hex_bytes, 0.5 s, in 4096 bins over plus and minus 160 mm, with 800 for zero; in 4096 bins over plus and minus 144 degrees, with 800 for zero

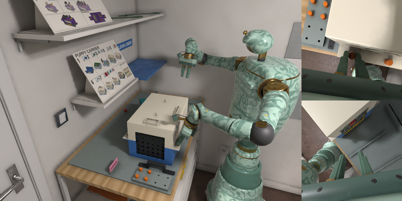R 228 486 1343, -18 97 -18, -71 0 70, 31. L 143 686 877, -35 93 13, 34 0 94, 17. Base. Camera 1728, -1 45 89, 100 1 0

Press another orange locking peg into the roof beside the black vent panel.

800800800800800800B8E7E180283C803800800FFF800800800
